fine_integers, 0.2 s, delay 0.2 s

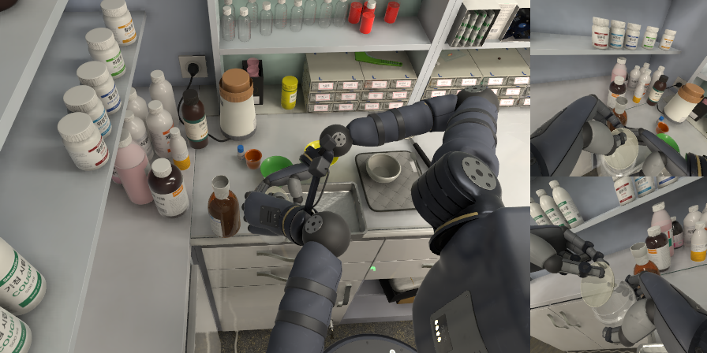R 347 -325 136, 22 82 -53, 97 -26 0, 65, tips 15 8 124, 21 87 126, 4 89 125, -13 87 122, -27 85 110. L 364 -329 222, -12 -70 -71, -99 16 0, 0, tips 13 -39 124, 16 -54 125, 7 -45 64, -10 -42 57, -22 -41 52. Camera 403 120 884, -5 -60 -80, -100 6 1
34697,-32535,13581,-18406,-14176,-10250,6460,1547,818,12430,2093,8700,12555,415,8857,12548,-1269,8686,12181,-2730,8463,10961,36433,-32857,22173,15927,-18751,6565,0,1341,-3889,12377,1643,-5393,12451,667,-4482,6412,-995,-4239,5743,-2202,-4140,5203

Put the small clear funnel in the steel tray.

34686,-32528,13590,-18405,-14174,-10253,4996,1707,4036,11924,2008,6850,12446,479,7778,12359,-1244,8240,12161,-2729,8468,10959,36157,-32756,24952,15949,-18756,6556,0,1499,-4224,12276,1673,-5065,12320,665,-4390,6578,-1000,-4214,5832,-2103,-4039,5330
